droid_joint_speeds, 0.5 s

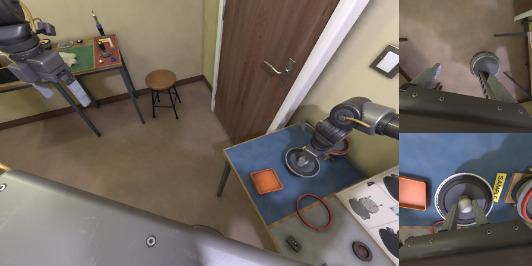R joints 80 35 -104 81 -71 -9 -99, 556 -324 873, 2 -7 -100, 82 -57 6, 32. L joints -7 127 14 128 -70 31 141, 349 460 1208, 0 0 -100, 0 -100 0, 110. Torso joints 824. Camera 121 20 1510, 57 16 -81, 27 -96 0

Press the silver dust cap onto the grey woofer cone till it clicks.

[-0.04, -0.01, -0.01, -0.05, 0.05, -0.01, -0.03, 0.99, 0.00, 0.00, 0.00, 0.00, 0.00, 0.00, 0.00, 0.00, 0.000]
